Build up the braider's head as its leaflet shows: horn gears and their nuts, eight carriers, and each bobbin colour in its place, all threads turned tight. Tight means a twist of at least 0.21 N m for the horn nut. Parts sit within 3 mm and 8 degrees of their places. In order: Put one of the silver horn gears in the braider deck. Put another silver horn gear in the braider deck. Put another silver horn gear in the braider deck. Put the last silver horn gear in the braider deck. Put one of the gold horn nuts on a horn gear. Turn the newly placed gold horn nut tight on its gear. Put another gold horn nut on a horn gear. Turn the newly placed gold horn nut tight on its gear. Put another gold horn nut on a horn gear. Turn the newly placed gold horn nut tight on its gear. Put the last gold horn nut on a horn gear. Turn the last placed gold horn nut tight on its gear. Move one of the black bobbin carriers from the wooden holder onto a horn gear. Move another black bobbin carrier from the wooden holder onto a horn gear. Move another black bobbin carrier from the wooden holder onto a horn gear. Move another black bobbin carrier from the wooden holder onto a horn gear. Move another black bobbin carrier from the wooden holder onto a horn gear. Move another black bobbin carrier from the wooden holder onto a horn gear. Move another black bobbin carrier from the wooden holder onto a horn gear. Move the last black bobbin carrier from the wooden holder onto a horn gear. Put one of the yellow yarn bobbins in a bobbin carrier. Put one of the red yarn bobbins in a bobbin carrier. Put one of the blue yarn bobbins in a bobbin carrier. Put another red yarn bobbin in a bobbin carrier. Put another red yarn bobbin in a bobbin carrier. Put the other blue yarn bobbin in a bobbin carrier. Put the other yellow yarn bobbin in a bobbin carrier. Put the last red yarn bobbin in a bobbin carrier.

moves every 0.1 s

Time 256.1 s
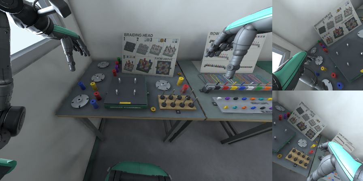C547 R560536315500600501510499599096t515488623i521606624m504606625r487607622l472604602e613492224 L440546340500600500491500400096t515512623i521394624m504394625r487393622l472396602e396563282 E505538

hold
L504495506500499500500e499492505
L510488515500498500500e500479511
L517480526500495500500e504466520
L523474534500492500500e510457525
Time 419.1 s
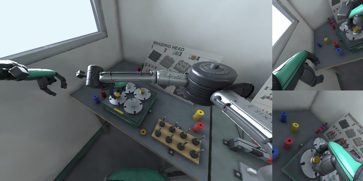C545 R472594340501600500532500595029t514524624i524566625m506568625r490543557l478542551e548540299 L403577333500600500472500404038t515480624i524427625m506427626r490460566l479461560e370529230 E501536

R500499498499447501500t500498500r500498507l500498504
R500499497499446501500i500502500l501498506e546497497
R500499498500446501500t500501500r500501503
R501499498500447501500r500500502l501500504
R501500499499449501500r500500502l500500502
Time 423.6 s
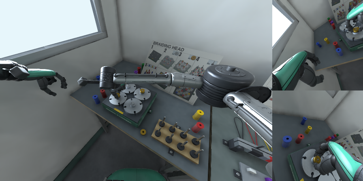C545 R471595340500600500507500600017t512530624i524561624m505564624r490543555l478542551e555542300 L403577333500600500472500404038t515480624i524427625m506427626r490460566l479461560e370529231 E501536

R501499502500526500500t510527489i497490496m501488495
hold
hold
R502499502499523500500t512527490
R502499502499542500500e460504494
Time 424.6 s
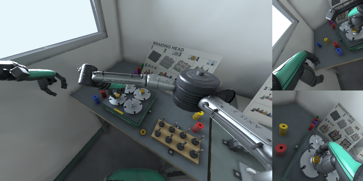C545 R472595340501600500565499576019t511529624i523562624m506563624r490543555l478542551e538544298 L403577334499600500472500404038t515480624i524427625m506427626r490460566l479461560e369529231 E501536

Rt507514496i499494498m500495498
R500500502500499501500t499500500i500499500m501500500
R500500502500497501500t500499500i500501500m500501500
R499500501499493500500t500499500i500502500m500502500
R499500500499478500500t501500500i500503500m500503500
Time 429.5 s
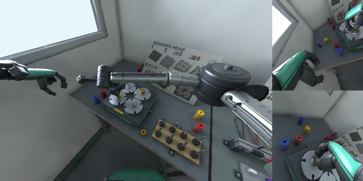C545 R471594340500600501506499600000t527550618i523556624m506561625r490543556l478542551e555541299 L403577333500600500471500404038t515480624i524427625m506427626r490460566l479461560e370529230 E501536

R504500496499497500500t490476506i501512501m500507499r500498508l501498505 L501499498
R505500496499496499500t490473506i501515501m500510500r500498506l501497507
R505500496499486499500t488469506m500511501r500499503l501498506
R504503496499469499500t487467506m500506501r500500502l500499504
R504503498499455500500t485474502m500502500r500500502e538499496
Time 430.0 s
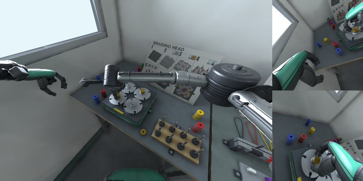C545 R471594340501600500478500598039t516517625i524571625m506572625r490541563l478539559e560541299 L403577333500600500471500404038t515480624i524427625m506427626r490460566l479461560e370529230 E501536

R502501498499449501500t494495500m500499500e536498495
R501500499500448501500t499506500r500500502
R500500498500449501500t503510500
R500499499500451501500t503507500
R501499500499451502500
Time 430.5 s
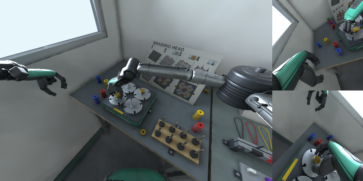C545 R472595339502600500416502554036t514521625i524571625m506571625r490541566l478539559e572542297 L403577333500600500471500404038t515480624i524427625m506427626r490460566l479461560e370529230 E501536

R501499500500458502500
R500499500500474502500
hold
hold
hold
Rt500502500i500499500m500498500
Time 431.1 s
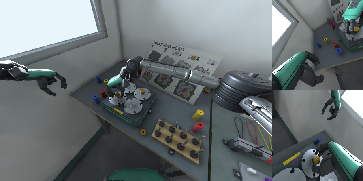C545 R472595339500600500402500518035t515522625i524571625m506571625r490541566l478539559e570546297 L403577333500600500471500404038t515480624i524427625m506427626r490460566l479461560e370529230 E501536

Rt500508500i500494500m500493500
Rt500512500i500489500m500489500
Rt500507499i499498500m500497499
Rt501514495i499495498m500494497r500500498l501501498
Rt503524490i498492496m500489494r500500497
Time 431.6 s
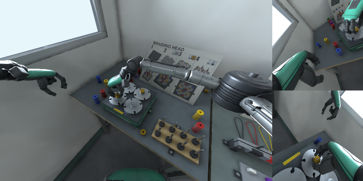C545 R472595339500600500402500518021t515529624i523565625m506566625r490541565l478539559e570546297 L403577333500600500471500404038t515480624i524427625m506427626r490460566l479461560e370529230 E501536

R500499500500501500500t503527489i498489496m499486494l501501497
R499498500500515500500t503525491i499490497r500500497
R499499500500533500500m499486494r500500497l500500498e507494499
R499498501500537500500t504526490i499490497m500485494l500500498e505502498
R499498501501523501500r500500497l500500498
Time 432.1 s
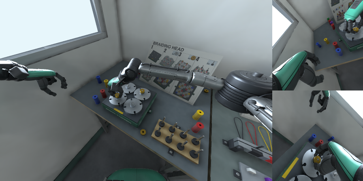C545 R472595339500600499415500553018t509531623i524561624m506566625r490541561l479540555e572545297 L403577334500600500471500404038t515480624i524427625m506427626r490460566l479461560e370529231 E501536

Rt510526490l500501498
hold
Rt513527490i497493498r500501498l500501498
R500498502500503499500
R500498502500520499500e494509500
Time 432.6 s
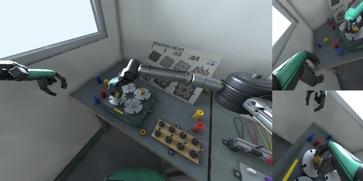C545 R472595339500600500418500557018t509531623i524562624m506566625r491541557l478541552e572546297 L403577333500600500471500404038t515480624i524427625m506427626r490460566l479461560e370529231 E501536

R499499503500539499500t514527489i498491497m499484493r499501498l500501499
R499499501500535500500
R498498500500518500500t515527490i498489496m499487495r499501499
Ri497488496m500492497r500501499
hold
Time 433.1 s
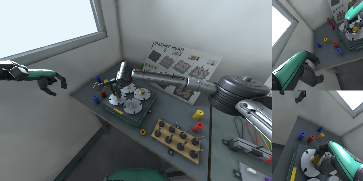C545 R472595340500600500445500583016t509531623i525563625m505561624r490542556l478542551e569549297 L403577333500600500471500404038t515480624i524427625m506427626r490460566l479461560e369529230 E501536

Rt517526490m501493497
R497499498500510500500t517525491i497488496m501494498
R496499497500530499500
R495499497500537499500t518524491
R495499497500525500500i497488496
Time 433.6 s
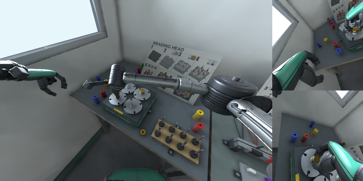C545 R472594339500600500472500596019t515530624i524564625m506563625r490543556l478542551e563549298 L403577333500600500471500404038t515480624i524427625m506427626r490460566l479461560e369529230 E501536

R496499498500509500500t512524491i498489496m499491496
hold
Rt505522492i498488496m499489495
Rt499516494i499490497m500490496
Rt496501500i500497499m501497499
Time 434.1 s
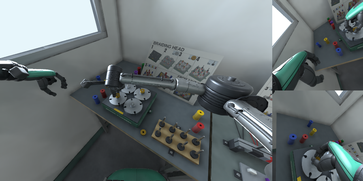C545 R471594339500600500480500598005t529542620i523560624m505563624r490543556l478542551e561550298 L403577333500600500471500404038t515480624i524427625m506427626r490460566l479461560e370529230 E501536

Rt496491503i501503501m501502501
Rt496490503i500504501m500503501
Rt497491502i500504500m500502500
Rt498494501i500503500m500502500
Rt498493500i500506500m500504499r500500501l500500501
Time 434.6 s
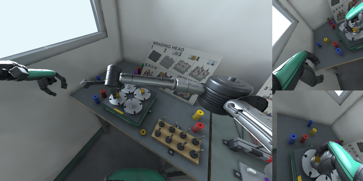C545 R471594339500600500480500598021t525531623i523566625m505568625r490543556l478542551e561550298 L403577333500600500471500404038t515480624i524427625m506427626r490460566l479461560e370529230 E501536

Rt495492501i500506501m501505500r500498504l501498503
Rt493493501r500497505l501497504
Rt493496501m501501500r500498506l500499504
Rt495498500l500499502
R502498501t497499500i501500500l500500502
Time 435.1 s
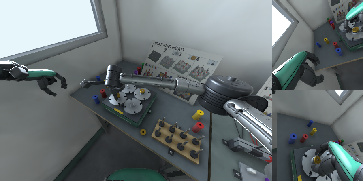C545 R471594339500600500480500598033t517523624i523571626m506571625r490540563l478540556e561550298 L403577333500600500471500404038t515480624i524427625m506427626r490460566l479461560e370529230 E501536

R504495502t498499500r500500502
R504492502r500500502l500500502
R502492501r500500502
R500494500r500500502l500500502
Rl501500501
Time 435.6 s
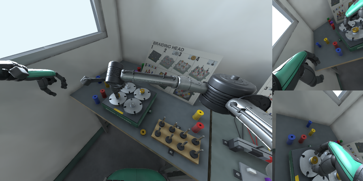C545 R472592340500600500480500598034t515522624i524571626m506571625r490540565l478540558e562549298 L403577333500600500471500404038t515480624i524427625m506427626r490460566l479461560e370529230 E501536

Rl501500501
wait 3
R500498500
R502489498500502500500
R506480494500505500500
R515480481500511500500e508490501
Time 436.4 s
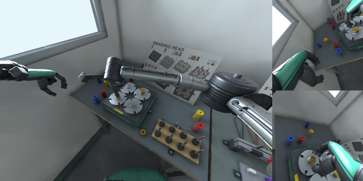C545 R473587339500600500483500599034t515522624i524571626m506571625r490540566l479540559e562547298 L403577333500600500471500404038t515480624i524427625m506427626r490460566l479461560e370529230 E501536

R525488469500517499500
R533498460500523499500
R536505457500528499500e511502498
R537510455499532499500e508492500
R537511455499533499500e505483501
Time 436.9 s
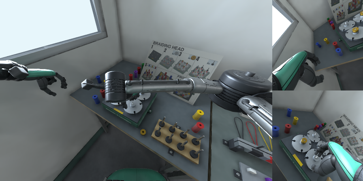C545 R490587318499600501529500596034t515522624i524571626m506571625r490540566l479540559e568545298 L403577333500600500471500404038t515480624i524427625m506427626r490460566l479461560e370529230 E501536

R537513456499533499500e503478502
R536517457499532499500e500472502
R534524460499530498500e498478502
R530528466499526498500e497489501
R521530476499519499500e495498501
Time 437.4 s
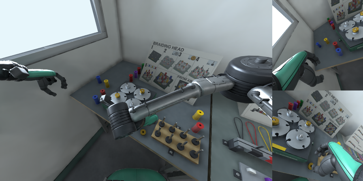C545 R506598299500600501571500571034t515522624i524571626m506571625r490540566l479540559e569536298 L403577333500600500471500404038t515480624i524427625m506427626r490460566l479461560e370529231 E501536

R511527487499513499500e493498502
R504517494e493499501
R501507498e496500500 L500499500
Re500499500
hold
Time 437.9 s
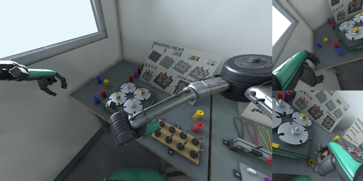C545 R507604296500600500576499565034t515522624i524571626m506571625r490540566l479540559e567536299 L403577334500600500471500404038t515480624i524427625m506427626r490460566l479461560e370529231 E501536

hold
R498502498e497498501
R497505497e493496501
R498511497e490495501
R499516499e493498501
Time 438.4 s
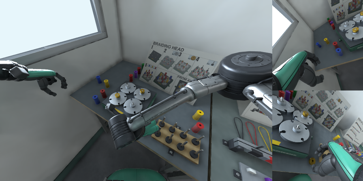C545 R507606296501600500576499565034t515522624i524571626m506571625r490540566l479540559e565534299 L403577334500600500471500404038t515480624i524427625m506427626r490460566l479461560e370529230 E501536

R500519499e495505501
R500518500e497508501
R501514500e498507500
R500507500
R500502499
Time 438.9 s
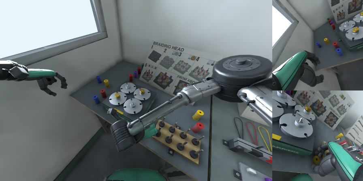C545 R507614296501600500576499565034t515523624i524571626m506571625r490540566l479540559e563537299 L403577334500600500471500404038t515480624i524427625m506427626r490460566l479461560e370529230 E501536

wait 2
Ri499500500
hold
Rt500505500i500495500m500495500
Rt500510500i500493500m500490500
Ri500494500m500493500
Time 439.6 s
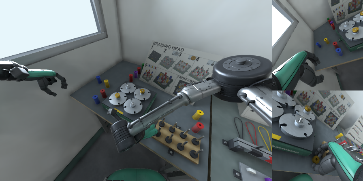C545 R507614296501600501576499565028t515526624i524570626m506567625r490540566l479540559e563537299 L403577334500600500471500404038t515480624i524427625m506427626r490460566l479461560e370529231 E501536

Rt500504500i500492499m500495500
Rt500498500i499492499m500501500
Rt501510497i499495499m500494498r500500499
Rt502521493i498491497m499490495r500500497l500500497
Rt503529489i498487495m499487494
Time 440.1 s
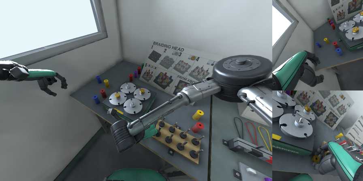C545 R507614296500600501576499565018t515531624i524566626m506562624r490540564l479540558e563537299 L403577334500600500471500404038t515480624i524427625m506427626r490460566l479461560e370529230 E501536

R500494500t503526490m500489495r500500497
R500481500i498486496m500489496r500500497l501501498
R498467504500493501500l501501498e504471498
R496459508500483500500t503524491r500500497l501501498e507455496
R494460512500474500500t503523492r500500497l500500498e514455493
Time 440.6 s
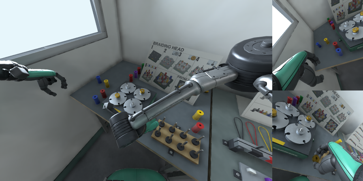C545 R505601298500600500565499576018t515532624i524566626m506562625r490540560l479541554e565527299 L403577334500600500471500404038t515480624i524427625m506427626r490460566l479461560e370529230 E501536

R493468513499469500500t502521493i498487496m500490496l500500498e522469491
R493477515499466500500t502520493r500501497l500500498e526477489
R494483514500464500500t502519493i498488496m500491496l500501498e529485488
R495488513500464501500t502518494i498489497m500492497e535494487
R495491511500465501500i498490497r499501499
